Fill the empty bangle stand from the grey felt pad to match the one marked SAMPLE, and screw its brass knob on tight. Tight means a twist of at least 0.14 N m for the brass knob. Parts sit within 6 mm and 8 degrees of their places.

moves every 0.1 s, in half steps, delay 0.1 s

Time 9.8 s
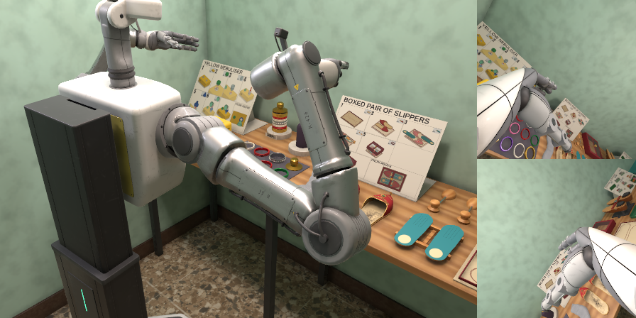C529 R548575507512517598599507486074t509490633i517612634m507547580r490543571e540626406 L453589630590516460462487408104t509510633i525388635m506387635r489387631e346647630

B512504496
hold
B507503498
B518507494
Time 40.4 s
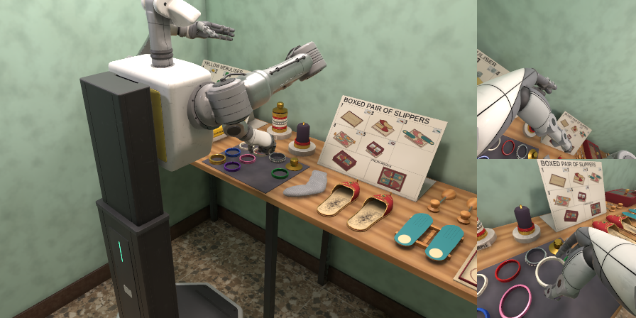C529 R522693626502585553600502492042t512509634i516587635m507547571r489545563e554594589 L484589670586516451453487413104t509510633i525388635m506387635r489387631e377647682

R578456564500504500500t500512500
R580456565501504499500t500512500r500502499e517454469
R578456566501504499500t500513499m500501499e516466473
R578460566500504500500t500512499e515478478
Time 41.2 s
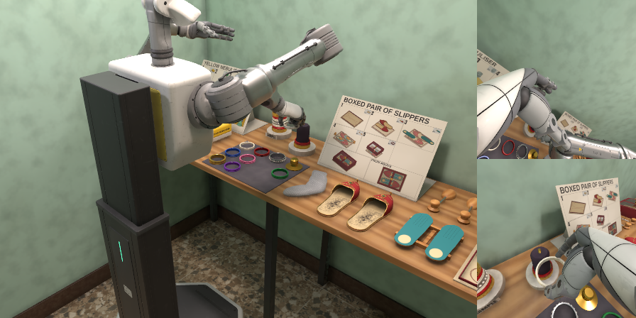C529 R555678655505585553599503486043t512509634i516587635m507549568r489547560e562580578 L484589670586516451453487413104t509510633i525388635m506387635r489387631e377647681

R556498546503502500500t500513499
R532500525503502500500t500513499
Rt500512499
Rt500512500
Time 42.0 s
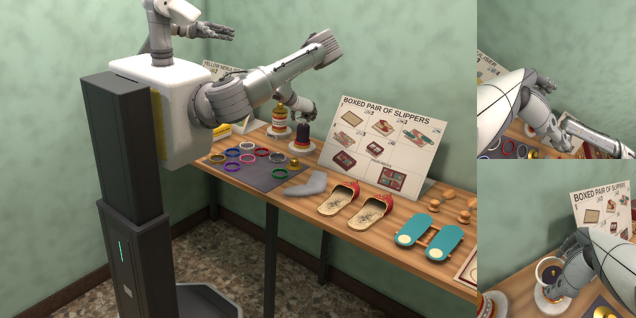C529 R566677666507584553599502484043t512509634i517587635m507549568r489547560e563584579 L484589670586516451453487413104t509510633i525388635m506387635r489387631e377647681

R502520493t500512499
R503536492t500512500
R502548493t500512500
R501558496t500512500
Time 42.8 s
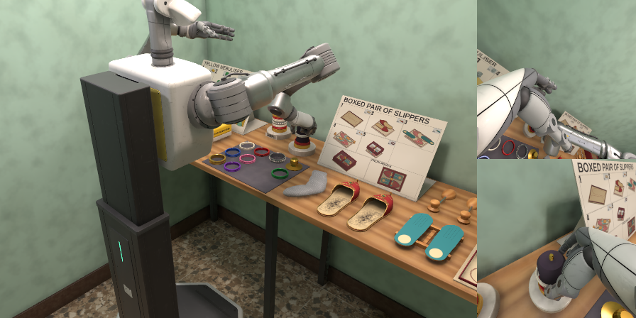C529 R567695665506585553599503484043t512509634i517587635m507549568r489547560e562596582 L484589670586516451453487413104t509510633i525388635m506387635r489387631e377647682

R499514496t500512500
Rt500512500
Rt500512499
Rt500512499
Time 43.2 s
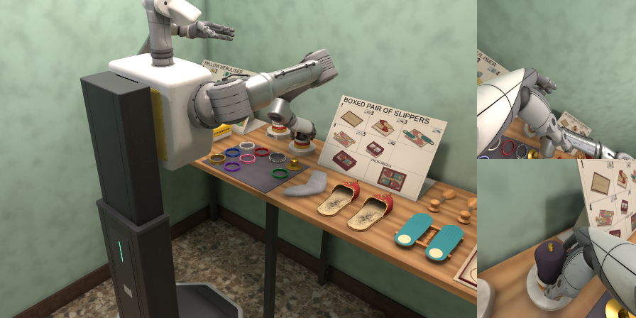C529 R567700665507584553599502484043t512509634i517587635m507549568r489547560e561600583 L484589670586516451453487413104t509510633i525388635m506387635r489387631e377647682

Rt500512499
Rt500512500
R501496496t500512500
Rt500512500
Rt500513499
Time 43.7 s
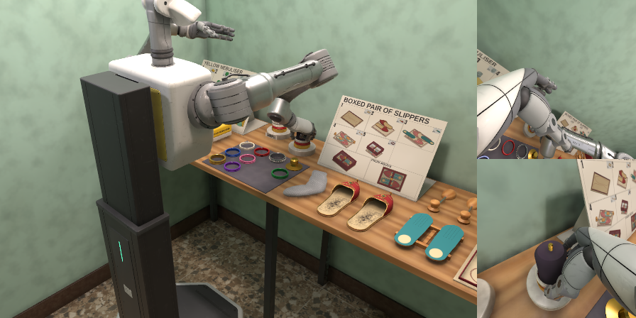C529 R567700665507584553599502484043t512509634i517587635m507549568r489547560e562600583 L484589670586516451452487413104t509510633i525388635m506387635r489387631e377647681

Rt500513499
Rt500512499
Rt500509500i501491500
Rt500503500i500497500
R500498494t500499500i500501500
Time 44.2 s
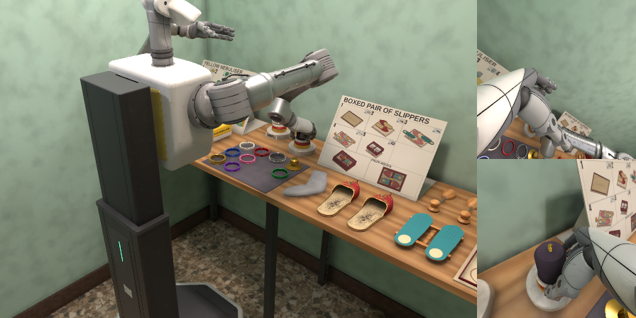C529 R567699665507584553599502484043t512509634i517587636m507549568r489547560e562600583 L484589670586516451452487413104t509510633i525388635m506387635r489387631e377647681

R499496490
R497496483t500499500i500501500
R495496466t500499500i500501500
R490496446t499497500i500504500m500499502r500499502
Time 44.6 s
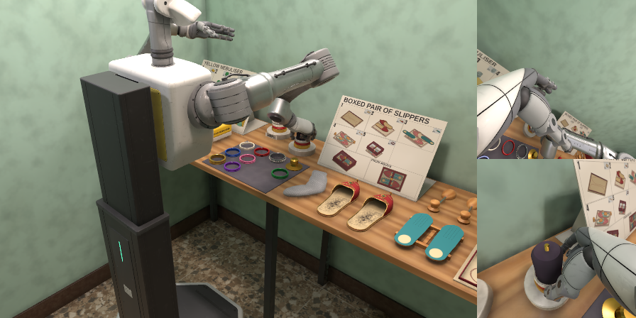C529 R567699663507584553599502484045t512507634i517589636m507549568r489547560e562599582 L484589670586516451452487413104t509510633i525388635m506387635r489387631e377647681

R477494427t499493500i500510500m500499506r500498506e516480479
R462496420500498500500r500497507e512480483
R436500434500494500500t500496500m500500507r500498507
R414506455500490500500t500499500i500502500m500500506r500499505
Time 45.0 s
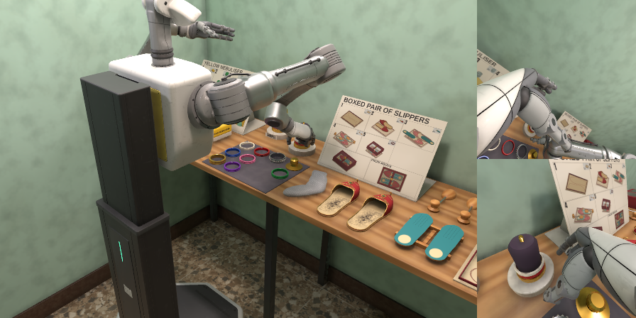C529 R561698648506584554599502485055t510501634i516598636m507547573r489544567e566595578 L484589670586516451452487413104t509510633i525388635m506387635r489387631e377647681

R410516473500488500500t500502500m500500506
R414526480499488501500r500500502
R430532485500490500500
R445532486500492500500
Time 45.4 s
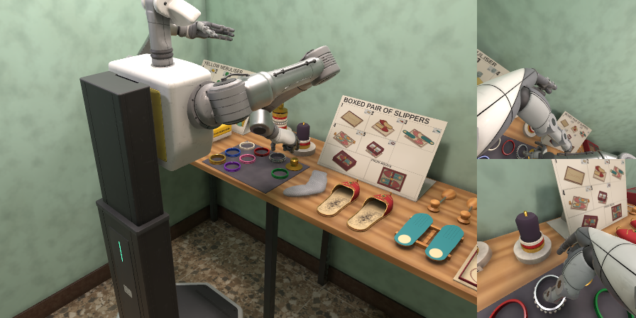C529 R545701643502584554600503492055t511502634i516599636m507547580r489544570e563597581 L484589670586516451452487413104t509510633i525388635m506387635r489387631e377647682

R466520491
R487506496500498500500
hold
hold
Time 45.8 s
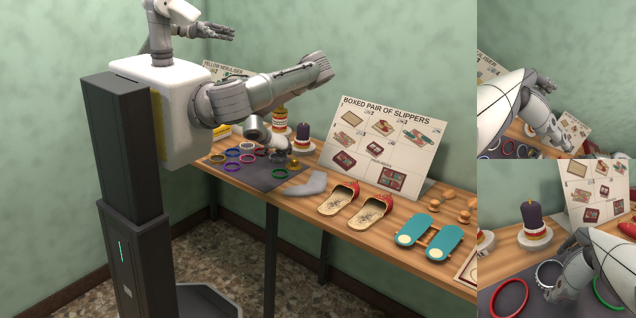C529 R537706642500584554600502496054t511503634i516599636m507547580r489544571e560602585 L484589670586516451452487413104t509510633i525388635m506387635r489387631e377647682

R503514500
R503528503
R500530503
R500520500
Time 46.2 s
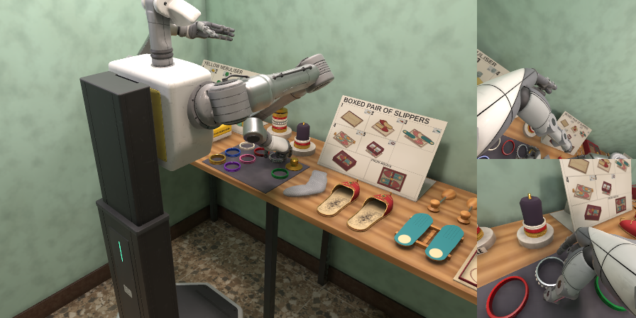C529 R538710643500584554600502496054t511503634i516599636m507547580r489544571e559605585 L484589670586516451453487413104t509510633i525388635m506387635r489387631e377647682

R500510497
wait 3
Rt500502500
Rt501505500i500497500
hold
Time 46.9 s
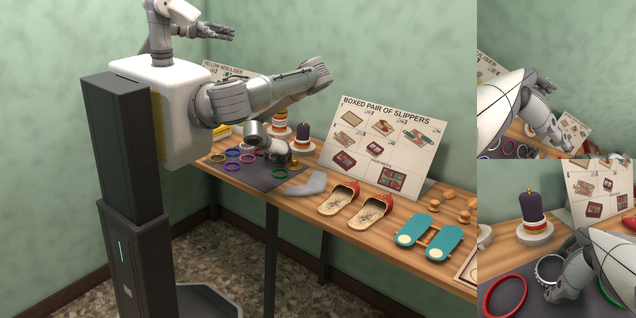C529 R538712643500584554600502496053t511504634i516599636m507547580r489544571e559607585 L484589670586516451453487413104t509510633i525388635m506387635r489387631e377647682

Rt501505500i500497500
Rt501505500i500496500
hold
Rt501504500i500497500
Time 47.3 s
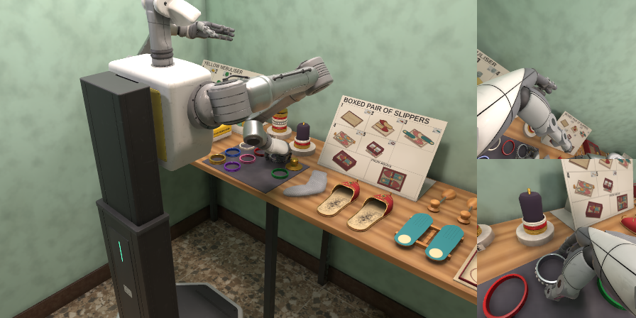C529 R538712643500584554600502496045t512510634i516594636m507547580r489544571e559607585 L484589670586516451452487413104t509510633i525388635m506387635r489387631e377647682

Rt500502500i500498500
Rt500507500i500494500m500500498r500500498
Rt500511500i500489500m500500496r500500497
R501494499t500511500r500500497
R504472501500502500500t500511500i501488500m500500497r500500497
R511446506t500511499m500500497r500500497
R517426512500504500500t500511499m500500497r500500497e506438492
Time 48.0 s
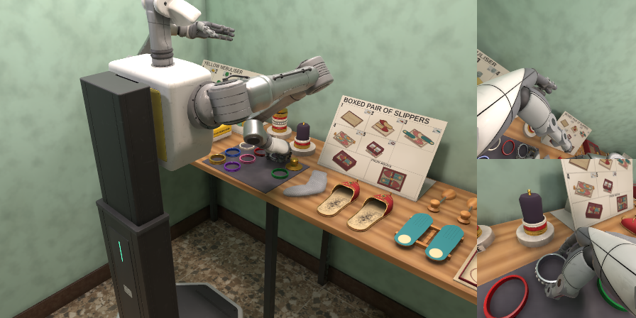C529 R538710643500584554600502496043t512511634i516593636m507547576r489544568e559606585 L484589670586516451452487413104t509510633i525388635m506387635r489387631e377647682

R525416517500506500500t500512499m500500497r500500497e507430487
R532408525500506500500t500511499m500500497r500501497e506426483
R542406529500506500500t500511499m500500497r500501497e510430476
R549412536501506501500t500511499m500500497r500501497
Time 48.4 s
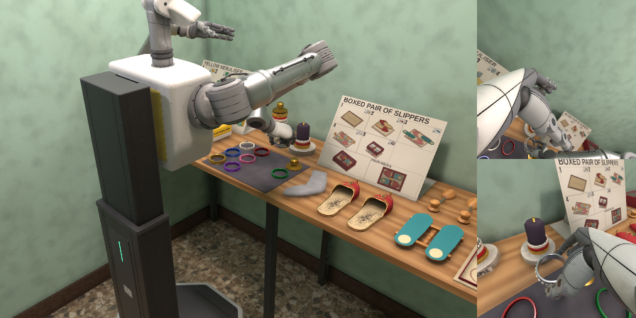C529 R543694647502584554600502492043t512511634i517593636m507548572r489544564e561592583 L484589670586516451452487413104t509510633i525388635m506387635r489387631e377647682

R559420543501508501500t500511500m500500497r500501498
R568444551500506500500t500511500m500501498
R575466555500506500500t500511500m500501498r499502499
R571486551500506500500t500512499
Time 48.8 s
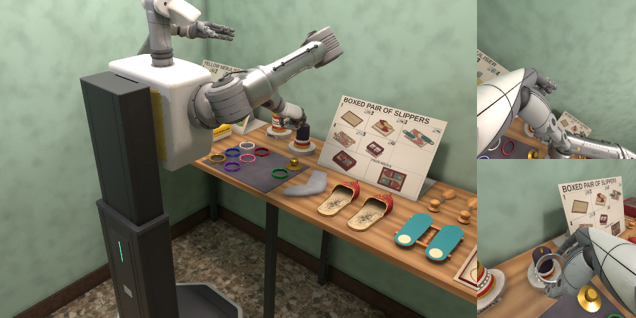C529 R555678656505584554599503487043t512511634i517593636m507548568r489545561e563582578 L484589670586516451453487413104t509510633i525388635m506387635r489387631e377647682

R557496539t500512499
R534500520501502499500t500511499
Rt500511499
R500498497t500511499
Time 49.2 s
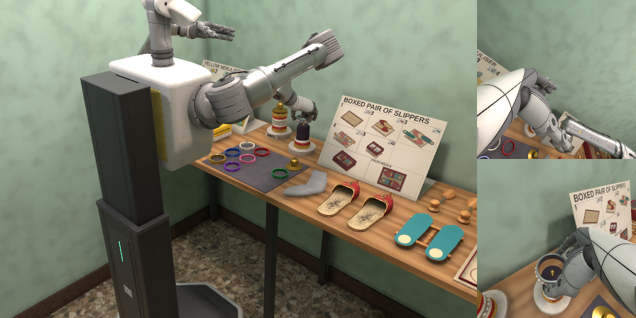C529 R567677665506585553599503484044t512511634i517593636m507549567r488547560e563584578 L484589670586516451453487413104t509510633i525388635m506387635r489387631e377647682

Rt500511499
R500500497t500511499
R499514496t500511499
R496526493t500511499
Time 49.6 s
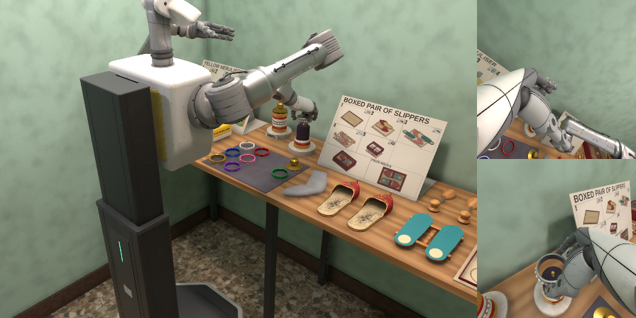C529 R567677666507584553599502484044t512511634i517593636m507549567r488547560e563584578 L484589670586516451453487413104t509510633i525388635m506387635r489387631e377647682

R496538493t500511500
R499544496t500511500
R500558497t500511500
R499564496t500512499
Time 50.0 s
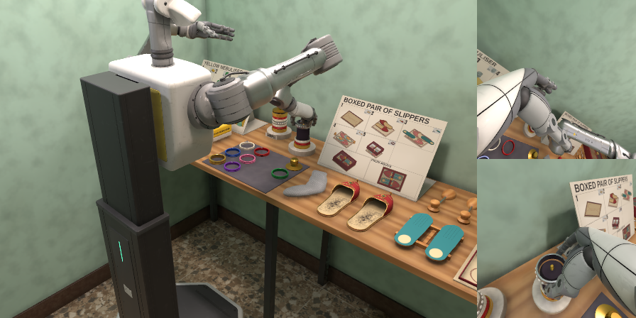C529 R566684665506584553599502484044t512511634i517593636m507549567r488547560e563589580 L484589670586516451453487413104t509510633i525388635m506387635r489387631e377647682

R499558496t500512499
R499540496t500512499e491532514
R500518497t500511499
Rt500511499
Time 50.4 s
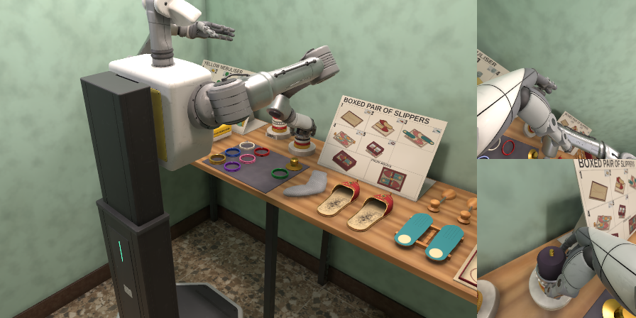C529 R566695665506584553599502484044t512511634i517593636m507549567r488547560e562597582 L484589670586516451453487413104t509510633i525388635m506387635r489387631e377647682

Rt500511499
Rt500511499
R500500497t499509500i500492500
R499500496t500503500i500497500
R499498493t500499500i500501500
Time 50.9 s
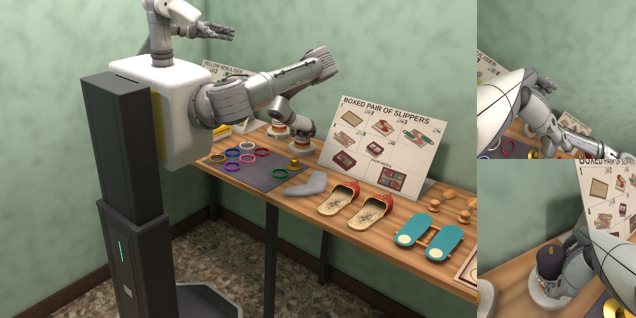C529 R566697665507584553599502484044t512511634i517593636m507549567r488547560e561598583 L484589670586516451453487413104t509510633i525388635m506387635r489387631e377647682

R499496490
R497496483t500499500i500501500
R494496465t500499500i500501500
R490496443t499496500i500503500m500500501
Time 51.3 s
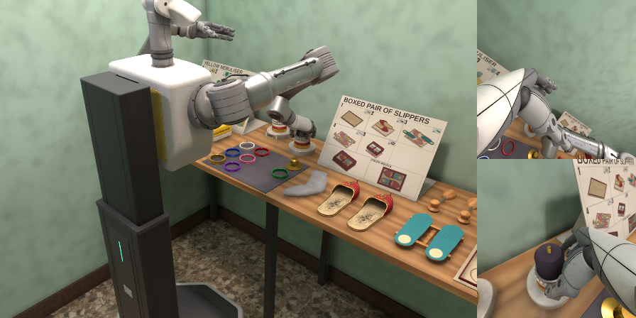C529 R566697663506584553599502484046t512510634i517595636m507549567r488547560e562597582 L484589670586516451452487413104t509510633i525388635m506387635r489387631e377647682

R479496426t499495500i500504500m500499506r500498505
R463496424t499495500r500499505
R434500464497496500500m500500506r500499506
R414504511494494500500m500500506r501499506
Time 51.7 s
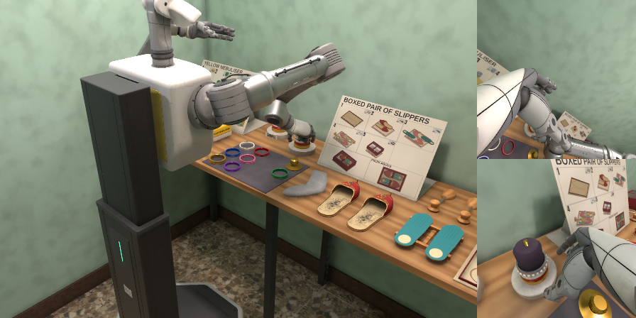C529 R563696652506584554599502484051t511506634i516598636m507548571r488546563e566594577 L484589670586516451452487413104t509510633i525388635m506387635r489387631e377647682

R400506544492494500500t500499500m500500506
R399506551493494501500m500499505r501498504
R402504551493494501500r500499502e435516563
R404504548493494501500
